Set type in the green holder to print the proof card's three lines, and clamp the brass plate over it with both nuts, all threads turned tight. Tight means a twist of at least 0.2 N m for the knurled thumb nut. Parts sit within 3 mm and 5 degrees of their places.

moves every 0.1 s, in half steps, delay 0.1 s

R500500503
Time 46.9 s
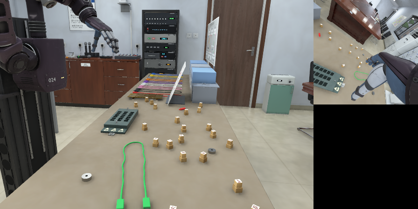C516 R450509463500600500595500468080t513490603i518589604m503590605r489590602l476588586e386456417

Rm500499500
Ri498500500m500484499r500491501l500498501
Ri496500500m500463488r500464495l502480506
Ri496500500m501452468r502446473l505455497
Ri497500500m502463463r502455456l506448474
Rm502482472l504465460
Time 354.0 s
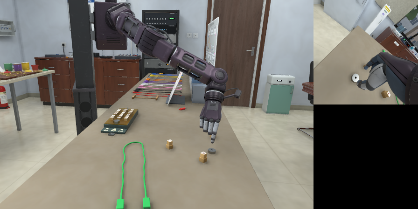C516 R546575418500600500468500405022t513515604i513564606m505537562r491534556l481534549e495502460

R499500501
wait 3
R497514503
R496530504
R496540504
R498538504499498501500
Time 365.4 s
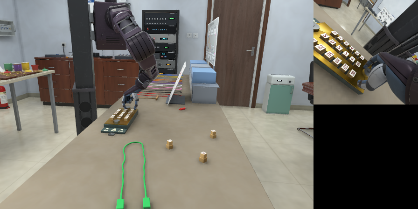C516 R467580513500600500401500512023t513516604i515568606m505537562r492534555l482533550e484505456

R522500526i498499500
R524500514i497495499
R520500501i498493499
R517500492i499491499
R509500483i501492500
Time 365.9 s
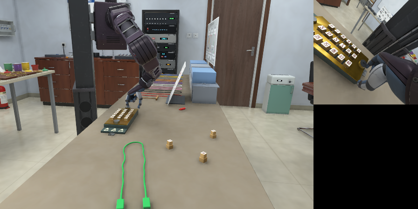C516 R472580517500600501401500513024t513516604i511570605m505537562r492534555l482533550e486508459

R502500476i501491500
R491500470i501491500
R483502464i502491500
R473502462
R470502479i500504501
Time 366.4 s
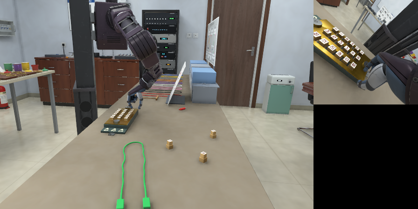C516 R472580513500600501401500514016t513516604i513554604m505536562r492534555l482533550e485504456

R472500499i500508501
R480500513i500510501
R489500524i499512501
R496500531i498514502
R504500537i498514502
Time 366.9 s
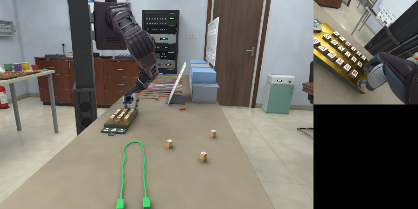C516 R468580511500600500401500512016t513516604i516555604m505537562r492534555l482533550e484504455

R510500543i496516502
R517500545i494518502
R520500542i492517501
R518502538i489515500
R513502529i486511499
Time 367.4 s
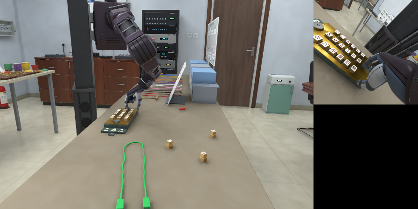C516 R471579513499600498401500510022t513516604i522566606m505537562r492534555l482533550e486507458

R506502516i483506498
R500502506i480500498
R493502498i479496498
R487500495i481493498
R482500498i485490498
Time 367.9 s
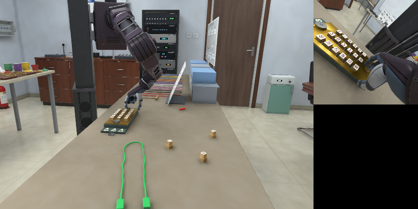C516 R471580511499600499401499510026t513516604i516574606m505537562r492534555l482533550e486506457

R481500504i489488498
Ri493489498
Ri493491498
R501500507i494493498
Ri494493499
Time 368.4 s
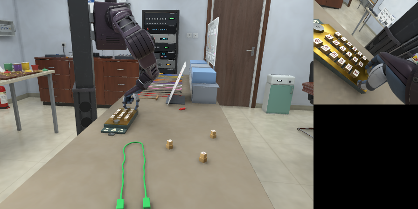C516 R468580510500600500401500512022t513516604i511565605m505536562r492534555l482533550e484503455

Ri494493499
R498500510
R494500514i495493498
R495500521i495493498
R500500530
R507498537
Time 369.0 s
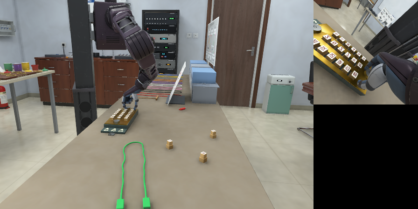C516 R467580511499600500401500512020t513516604i512562605m505536562r492534555l482533550e484504455

R517498539i495495499
R524500532
R526502519i497488498
R525502507
R520500495i498488498
